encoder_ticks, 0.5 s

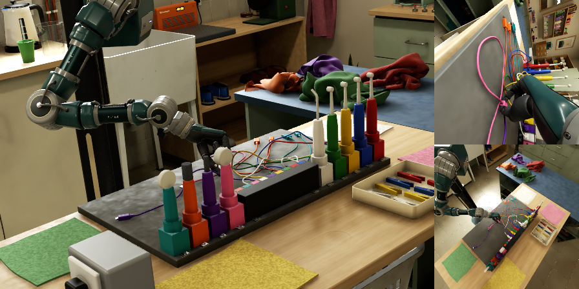R joints -35 27 19 122 35 -40 -51, 372 -348 33, 38 -43 -81, 78 62 4, 1, tips 13 35 125, 17 56 126, 6 44 67, -9 40 58, -21 40 53. Torso joints 783. Base. Camera 688 -1991 710, -18 92 -34, 98 16 -8
1647,2355,2259,3436,2442,1592,1466,1,13,35,125,17,56,126,6,44,67,-9,40,58,-21,40,53,783,0,0,2048

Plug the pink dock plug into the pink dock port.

1558,2382,2358,3522,2511,1557,1473,0,18,49,120,19,42,120,6,45,63,-10,41,57,-21,42,51,783,0,0,2048
